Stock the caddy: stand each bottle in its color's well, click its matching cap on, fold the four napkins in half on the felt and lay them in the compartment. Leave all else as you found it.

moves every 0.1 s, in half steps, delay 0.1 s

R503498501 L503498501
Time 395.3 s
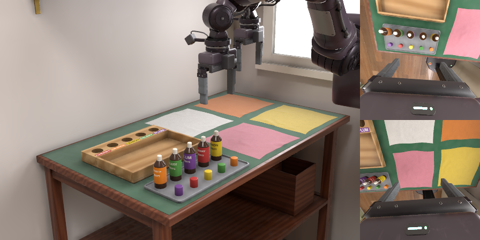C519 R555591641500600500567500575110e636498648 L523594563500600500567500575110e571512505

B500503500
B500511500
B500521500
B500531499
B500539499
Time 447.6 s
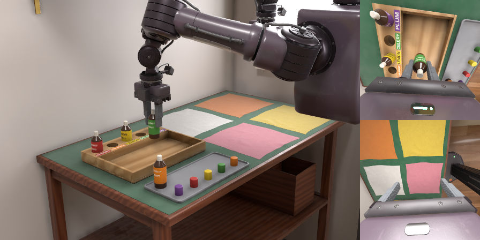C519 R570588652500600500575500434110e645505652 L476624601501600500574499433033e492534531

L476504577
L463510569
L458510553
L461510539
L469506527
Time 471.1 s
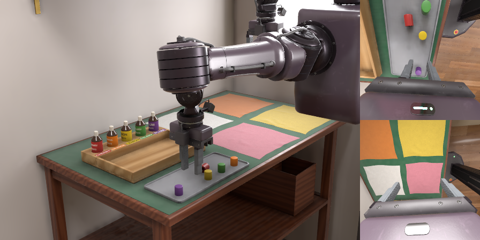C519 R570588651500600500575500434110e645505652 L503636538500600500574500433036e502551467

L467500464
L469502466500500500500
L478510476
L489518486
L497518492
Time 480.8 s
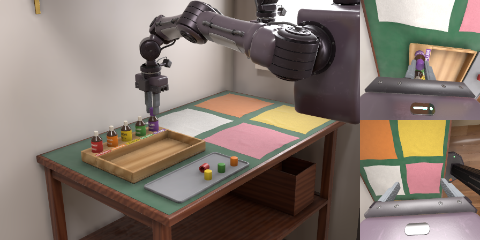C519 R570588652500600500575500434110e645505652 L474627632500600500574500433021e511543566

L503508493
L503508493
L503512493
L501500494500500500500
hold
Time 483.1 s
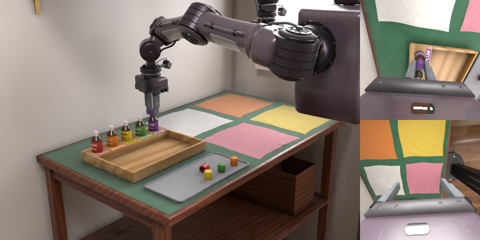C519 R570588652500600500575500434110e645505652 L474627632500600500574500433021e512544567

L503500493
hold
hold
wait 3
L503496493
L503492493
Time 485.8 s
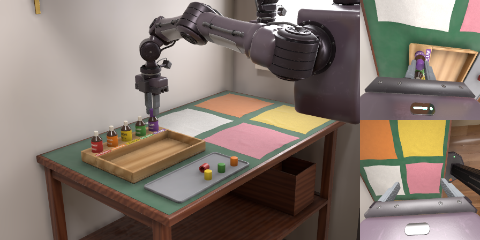C519 R570588652500600500575500434110e645505652 L474628632500600500574500433033e511544566

hold
hold
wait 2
L502478496
L504458495
L514448484
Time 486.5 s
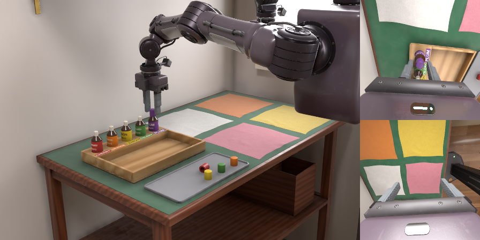C519 R570588652500600500575500434110e645505652 L474623632500600500574500433036e512541566

L525452472500498500500
L540472455
L556494443500500500500e454464425
L565506438e463466427
L568512435e469482437
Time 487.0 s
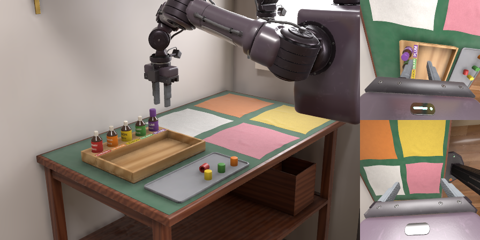C519 R570588652500600500575500434110e645505652 L486617620499600500575501434036e501530548

L569514437e472498444
L569516437e477502448
L567516438
L565516438
L565516438
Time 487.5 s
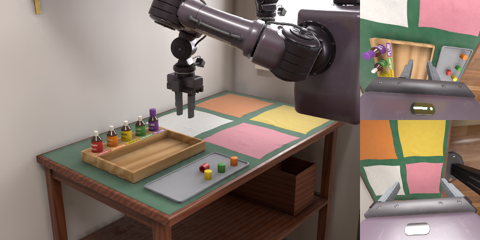C519 R570588652500600500575500434110e645505652 L505622603499600501575501434036e494530533

L566516436
L567516438e492504472
L566516436e492506477
L566516439e493508481
L566518439e496506486
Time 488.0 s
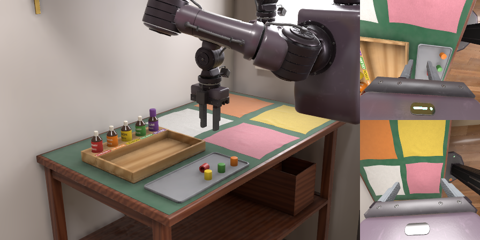C519 R570588652500600500575500434110e645505652 L523627586500600500575501434036e491531525

L566520439
L562522441
L544534458
L524544478
L509542492
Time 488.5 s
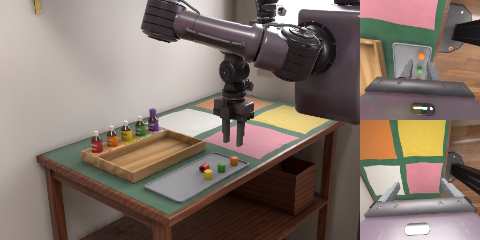C519 R570587652500600500575500434110e645505652 L536635574500600500575500434036e490537525

L502532496
L501524497
L502520499
L502520499
L501522497
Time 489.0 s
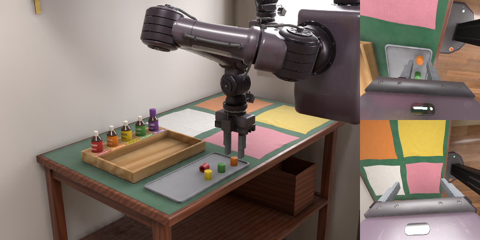C519 R570588652500600500575500434110e645505652 L537643574500600500575500434036e490541527

L499520498
L502516499
L502512499
L502510499
L501506497
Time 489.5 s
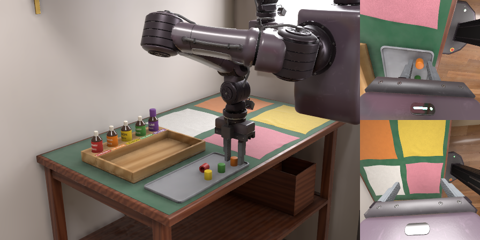C519 R570588652500600500575500434110e645505652 L537647574500600500575500434036e489544528

hold
hold
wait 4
L501498502
L500498504
hold
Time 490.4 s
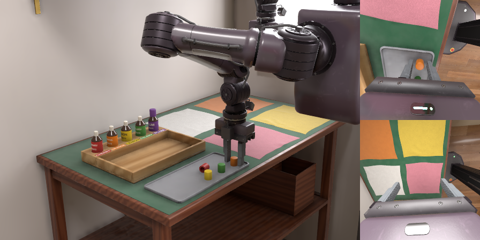C519 R570588652500600500575500434110e645505652 L536648574500600500575500434036e489544529

hold
hold
L501500497500500500489
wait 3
L502498499
hold
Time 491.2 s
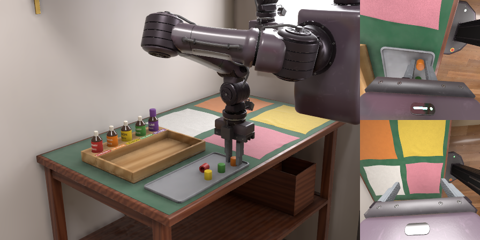C519 R570588652500600500575500434110e645505652 L536648574500600500575500434025e489545529

L502498499500500500493
hold
hold
hold
L501500497501500502490
L501500497501500502490
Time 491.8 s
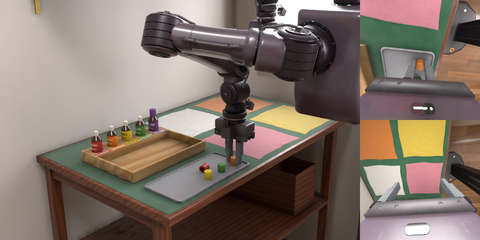C519 R570588652500600500575500434110e645505652 L536648574500600500575500434021e489544529

L502500499500500500490
hold
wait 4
L501480497
L499458498
L494442499
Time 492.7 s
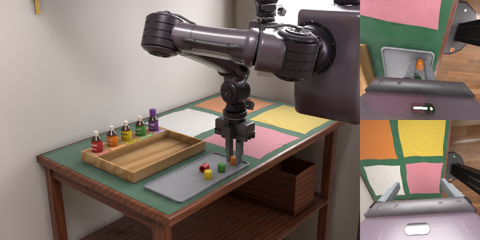C519 R570588652500600500575500434110e645505652 L536645574500600500575500434021e489542527

L484436501
L458448508
L432464512
L419474514
L417480515
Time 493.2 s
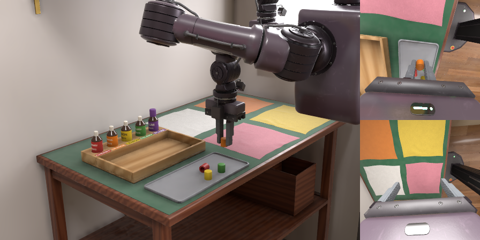C519 R570588652500600500575500434110e645505652 L525631577500600500575500434021e489536516

L417480515e504478481
L417480515e508468490
L418480517e506478494
L418480517e504490500
L415480516e502494503
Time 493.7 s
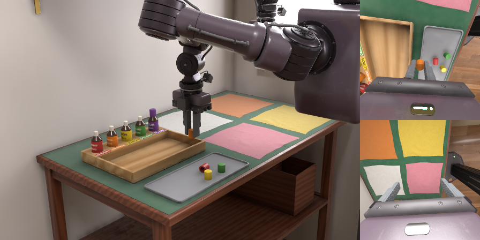C519 R570588652500600500575500434110e645505652 L501626581500600500575500433021e491531513

L417480515e502494511
L418480517e502494518
L418480517e503492524
L420480516
L418480517
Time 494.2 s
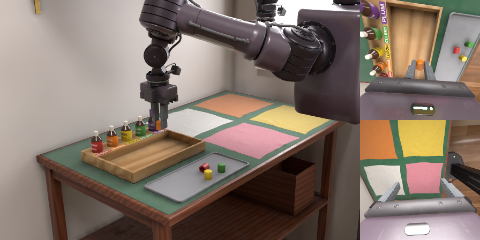C519 R570588652500600500575500434110e645505652 L477621586500600500575500434021e491529517

L419484518
L420488523
L421492529
L423498532
L435502532
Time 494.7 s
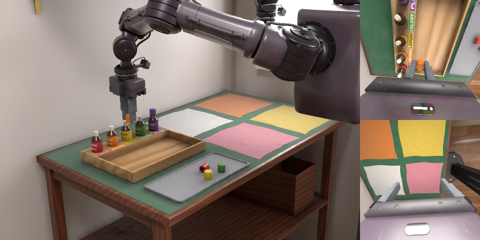C519 R570588652500600500575500434110e645505652 L454618593500600500575500433021e494532533

L451506527
L467508519
L481508515
L493504507
hold
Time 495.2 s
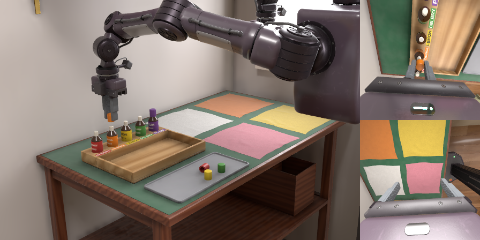C519 R570588652500600500575500434110e645505652 L443620600500600500575500433021e498538548

hold
hold
hold
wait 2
L504500495
L506500494
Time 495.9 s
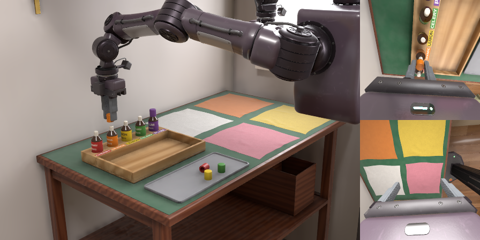C519 R570588652500600500575500434110e645505652 L443620600500600500575500433021e498538547

hold
hold
hold
L505500497
L505502497
L505502497
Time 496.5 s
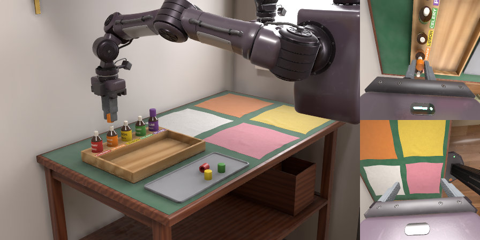C519 R570588652500600500575500434110e645505652 L443620600500600500575500434021e497538547

L505504497
L504506495
L504508495
L504508495
L504508495
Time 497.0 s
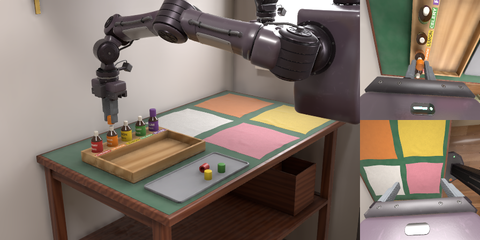C519 R570588652500600500575500434110e645505652 L444622600500600500575500433021e497539546

L505506497502500499500
L505506497
L502508496
L502508496
L504508495
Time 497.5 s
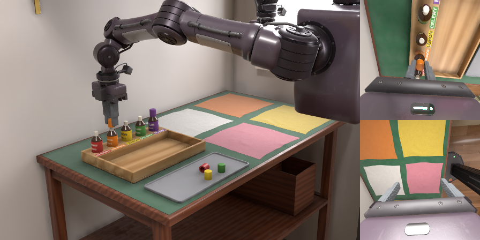C519 R570588652500600500575500434110e645505652 L444624600500600501575501433021e496540546

L503508498
L503506498
L503506498
L502506496
L504506495
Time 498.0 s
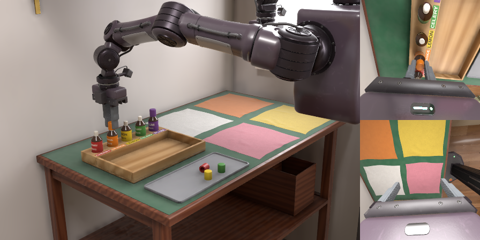C519 R570588652500600500575500434110e645505652 L444627600500600501575500433021e496541546

L504508495
L504512495
L505514497
L505516497
L502500496500500500500
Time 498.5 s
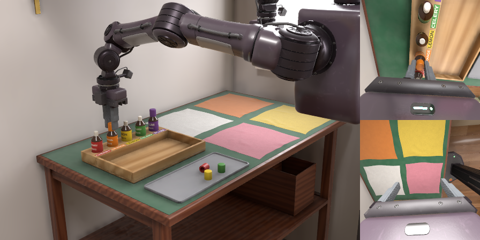C519 R570588652500600500575500434110e645505652 L444627600499600501575501434021e496542546

hold
hold
hold
hold
hold
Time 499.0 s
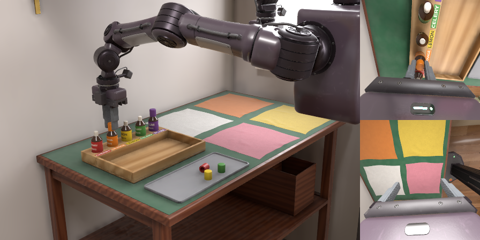C519 R570588652500600500575500434110e645505652 L443627600499600501575501434021e496541545

L505496497499500498500
L505492497
L505490497
L504490495
L504492495
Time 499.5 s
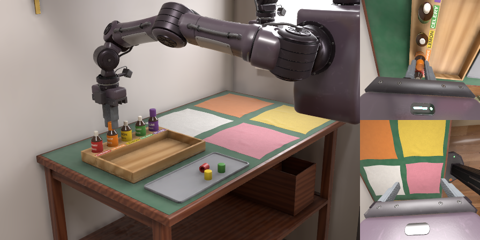C519 R570588652500600500575500434110e645505652 L444626600500600501575500434021e496541546

hold
hold
hold
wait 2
L505502497
L505506497
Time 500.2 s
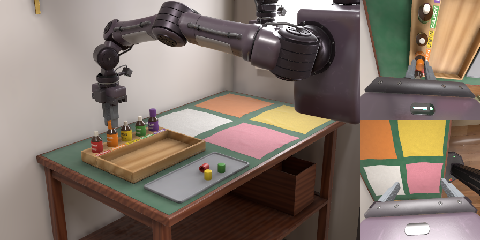C519 R570588652500600500575500434110e645505652 L444626600500600501575500434021e496541546

L504508495
L504506495
hold
hold
L505500497500500500515
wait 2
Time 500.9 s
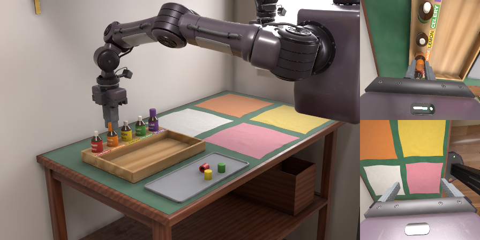C519 R570588652500600500575500434110e645505652 L444627600500600501575501434021e496541545

hold
hold
hold
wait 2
L502478496
L504458495498500501500
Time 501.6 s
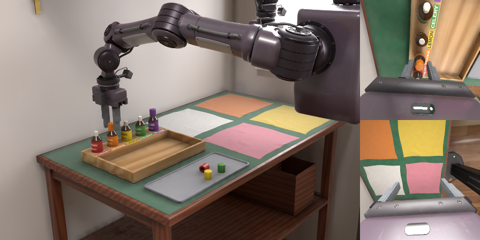C519 R570588652500600500575500434110e645505652 L444626599500600501575500434036e496541546

L514448489
L529450479
L549472462499500498500
L568494450
L575506447500500500500e482486412
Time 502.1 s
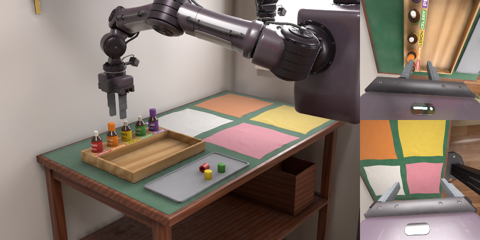C519 R570588652500600500575500434110e645505652 L454617592500600499575500433036e493532530

L577510449e488492422
L578514451e492500432
L578516451
L578516451
L578516451
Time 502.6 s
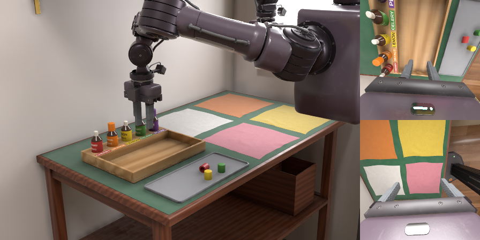C519 R570588652500600500575500434110e645505652 L475621578499600500575500433036e490532508

L578516451
L578516451e503510456
L577516449e505508459
L577518449e505512459
L578516451e505514463
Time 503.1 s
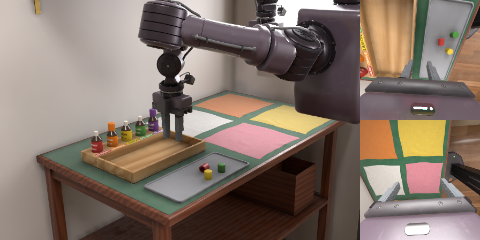C519 R570588652500600500575500434110e645505652 L496626565499600500575501434036e491535494

L578516451e506514468
L576518452
L573522454
L552534467
L527546483
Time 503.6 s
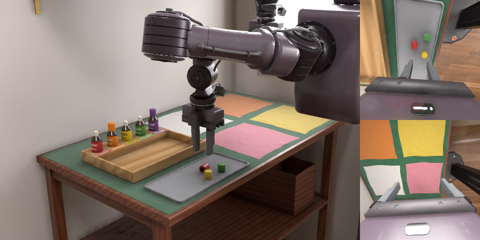C519 R570587651500600500575500434110e645505652 L515632552499600500575500434036e493540487

L510542494
L502532496
L502524499
L503522498
L502520499e497500514
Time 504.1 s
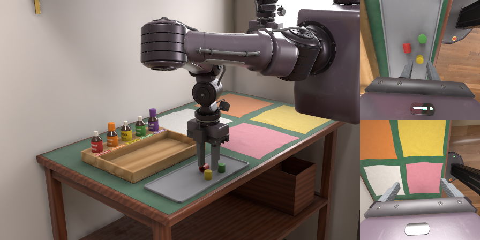C519 R570588652500600500575500434110e645505652 L516642552500600500575500434036e491544489

L502520499e496500512
L501518502e496512505
L502516499e497516507
L502512499e497514499
L502510499e498514501
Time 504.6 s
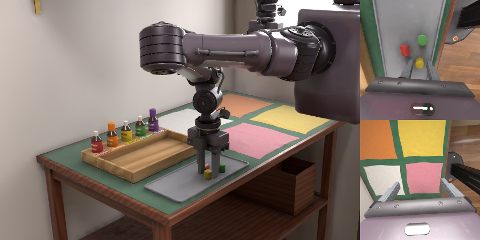C519 R570588652500600500575500434110e645505652 L516647552500600500575500434036e490546490

hold
hold
hold
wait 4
L499498503
hold
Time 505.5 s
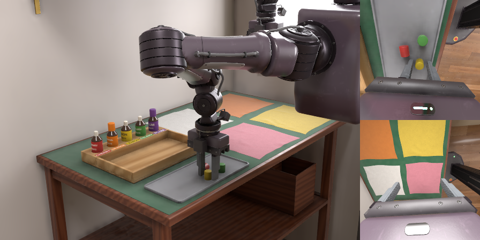C519 R570588651500600500575500434110e645505652 L516648552500600500575500434036e490547490

hold
hold
L502500499500500500489
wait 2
L502498499
hold
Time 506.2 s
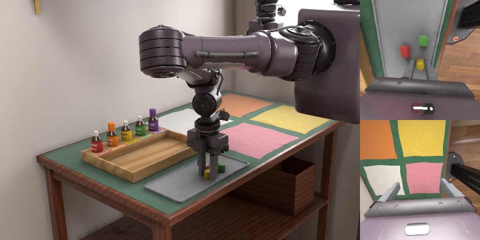C519 R570588652500600500575500434110e645505652 L516648552500600500575500434025e490547491

hold
L502498499500500500493
hold
hold
hold
L502500499500500500490
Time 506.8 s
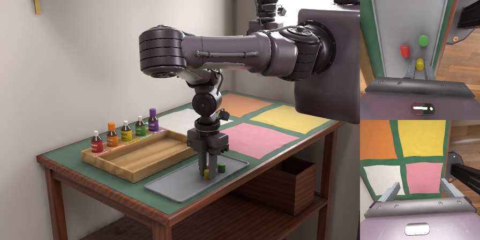C519 R570588652500600500575500434110e645505652 L516648552500600500575500434022e490547491

L502500499500500500490
L502500499500500500490
hold
L502498499
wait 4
L502480499
L500460500
L498444504
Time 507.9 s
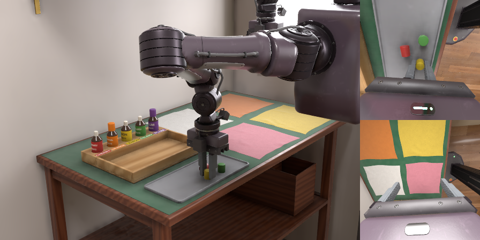C519 R570588652500600500575500434110e645505652 L515645552500600500575500433021e491546489

L490436511
L472446527
L452460545
L443470555e492474543
L441476556e495464548
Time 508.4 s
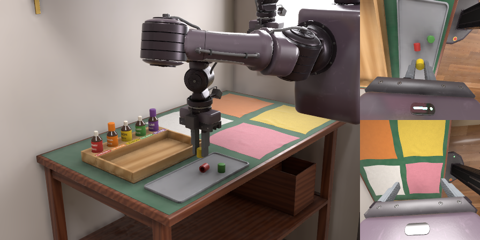C519 R570588651500600500575500434110e645505652 L507631560500600499575499433021e491540493

L441478556501500502500e498462553
L441476556e498472553
L442476554
L440478555
L440478555
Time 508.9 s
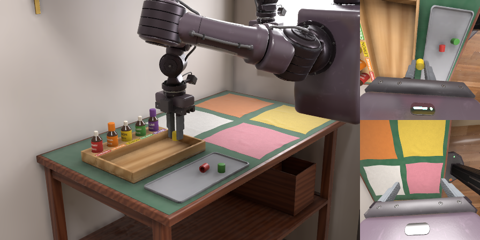C519 R570588652500600500575500434110e645505652 L490625576500600500575500434021e490533507

L441478556
L443476555e506486565
L443476555e511484569
L441480556
L441484556
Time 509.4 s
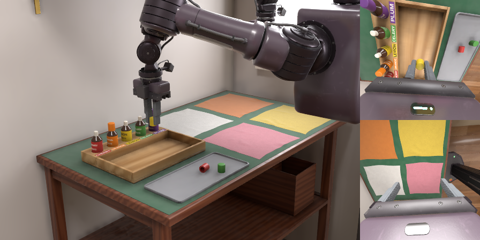C519 R570588652500600500575500434110e645505652 L473619592500600499575499433021e492530525

L438492556
L440498555
L447504548
L457506537
L470508524
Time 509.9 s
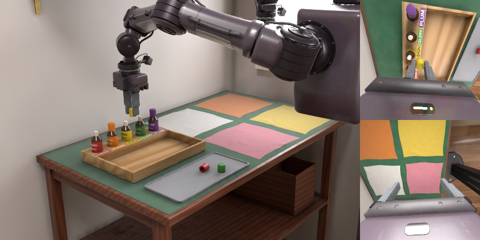C519 R570588652500600500575500434110e645505652 L457619607501600499575499433021e498535547

L484508515
L493506504
L499500498
hold
hold
